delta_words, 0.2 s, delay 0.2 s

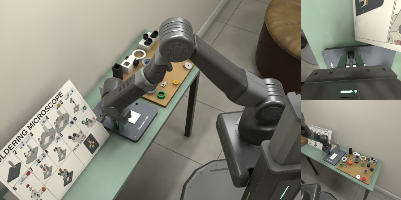R -142 1216 873, 0 100 0, -87 0 50, 24. Base. Camera 1236, -1 77 64, 100 1 0

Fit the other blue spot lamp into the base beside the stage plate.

R right 1 up 58 away 4 tipaway 0 open 3 B500500500
